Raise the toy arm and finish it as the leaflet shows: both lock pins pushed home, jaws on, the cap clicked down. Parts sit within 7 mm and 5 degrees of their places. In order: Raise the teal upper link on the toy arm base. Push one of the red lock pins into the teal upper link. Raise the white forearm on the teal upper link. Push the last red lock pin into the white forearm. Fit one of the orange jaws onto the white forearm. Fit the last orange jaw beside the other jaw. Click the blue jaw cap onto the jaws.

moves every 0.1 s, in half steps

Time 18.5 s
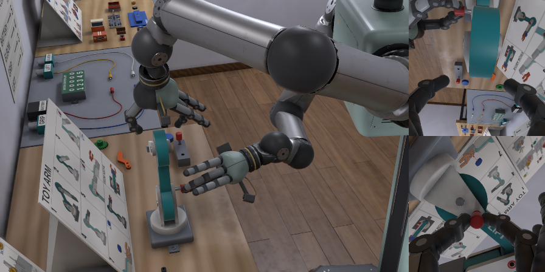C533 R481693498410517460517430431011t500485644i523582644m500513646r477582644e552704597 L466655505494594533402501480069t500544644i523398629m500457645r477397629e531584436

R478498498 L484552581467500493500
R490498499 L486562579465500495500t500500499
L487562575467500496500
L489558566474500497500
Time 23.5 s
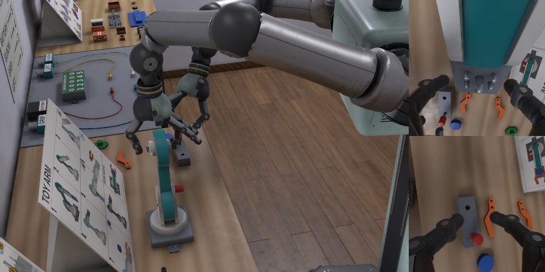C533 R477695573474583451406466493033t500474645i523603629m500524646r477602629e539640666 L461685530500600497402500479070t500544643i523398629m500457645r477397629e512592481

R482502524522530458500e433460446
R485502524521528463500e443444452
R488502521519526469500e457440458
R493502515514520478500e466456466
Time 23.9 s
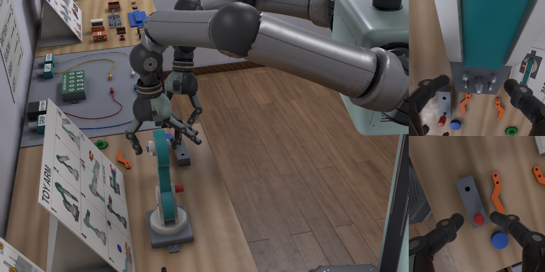C533 R473696579490594467401494511033t500474645i523603629m500524646r477602629e528629657 L461685530501600497402500479070t500544643i523398629m500457645r477397629e512592481

R496498507509512486500e475474477
R500498503e489488488
hold
R501498498500500500500
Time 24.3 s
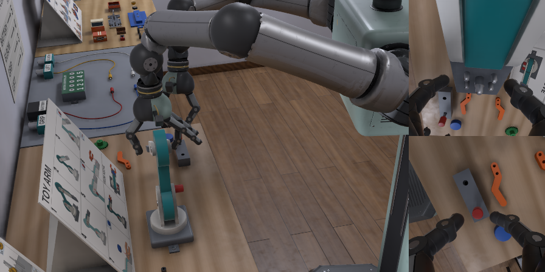C533 R473696580495596471401500517033t500474645i523603629m500524646r477602629e525626654 L461685530501600497402500479070t500544643i523398629m500457645r477397629e512592481

hold
hold
hold
R504500495
R502500494 L503498497
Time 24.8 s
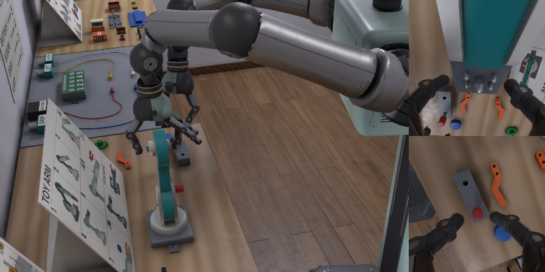C533 R473697580495596471401500517033t500474645i523603629m500524646r477602629e525626654 L461685530501600497402500479070t500544643i523398629m500457645r477397629e512592481

hold
hold
hold
R503504500 Lt500497496m500503496
R503512500e498496499 Lt500494492m500506492
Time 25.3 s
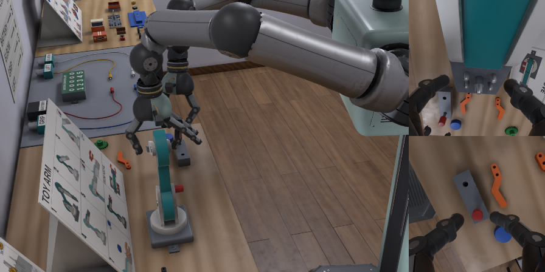C533 R473697580495596471401500517033t500474645i523603629m500524646r477602629e525626654 L461685530501600497402500479068t500544643i523398629m500458645r477397629e512592481

R502522501e497494500 Lt500491488m500509488
R502528501497500500500e500506503 L503500497t500490489m500509489
R502528501e500512503 Lt500492496m500502500
R503524500 Lt500494502i500504504m500511500r500503502
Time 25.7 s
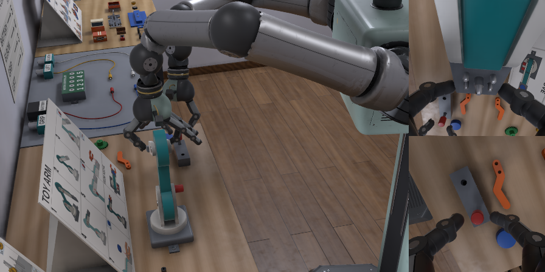C533 R473703580495595470401500517033t500474645i523603629m500524646r477602629e526626654 L461685530500600497402500479049t500534632i523398629m500467634r477397629e512592481

R501512498 Lt500486500i500506505m500524494r500505504
R503504497 Lt500481496i500506505m500533485r500506505
Lt500481495i500506505r500506505
L503496500t500480491i500506505m500530482r500506505
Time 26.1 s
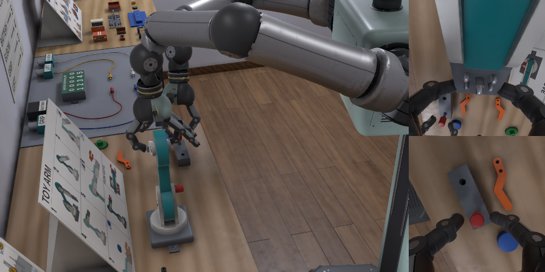C533 R473705580495595470401500517033t500474645i523603629m500524646r477602629e526627655 L461685530500600497402500479045t500533635i523404634m500470636r477404634e512592481

L502490501502500501500i500507505r500507505
L502480504506500502500r500507505
L501466511512500502500
L500452513517500501500i500504503m500529484r500504503
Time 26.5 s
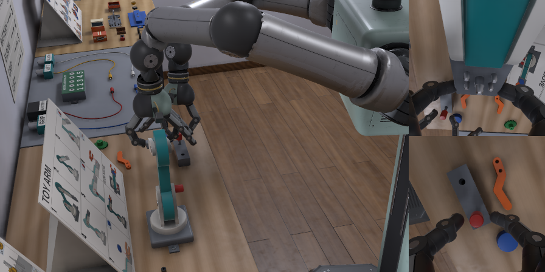C533 R472705580495595470401500517033t500474645i523603629m500524646r477602629e526627655 L460682532499600501402499480045t500533634i523411640m500470634r477411640e513590479

L500444513520500504500i500505503r500502501e511480465
L502442510520500504500t500481492i500503502r500500499e512482461
L502444507520500504500e511486462
L503450503517500504500
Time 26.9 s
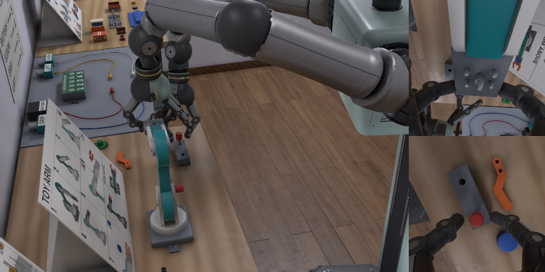C533 R472705580495595470401500517033t500474645i523603629m500524646r477602629e526627655 L460670535496599516402499479045t500533634i523414642m500470634r477416643e515586470

L503460500513500503500
L504470498510500501500
L503478497506500500500
L503486497503500500500
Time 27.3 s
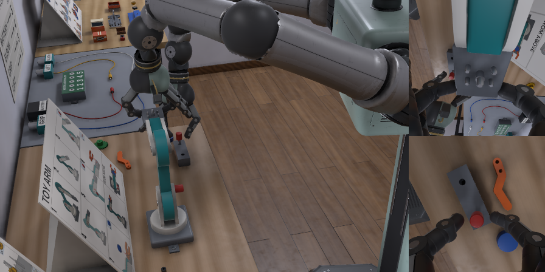C533 R472705580495595470401500517033t500474645i523603629m500524646r477602629e526627655 L460664536495597524402500479045t500533634i523414642m500470634r477417643e517585465

L503488497
L504488495502500501500
hold
hold
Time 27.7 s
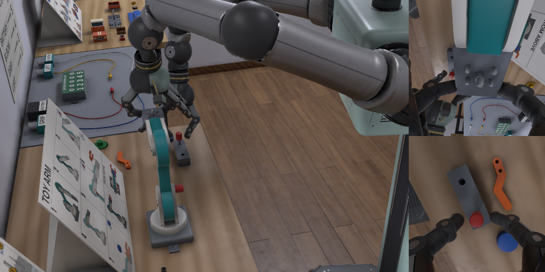C533 R472705580495595470401500517033t500474645i523603629m500524646r477602629e526627655 L460664536494597525402500479045t500533634i523414642m500470634r477417643e517585464

hold
hold
hold
R504496498
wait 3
Rt500503500m500498500 Lt500490497m500516494r500497498
Rt500507500m500494500 Lt500501500m500501500r500499500
Rt500510500m500491500 L503490497t500501501m500500501
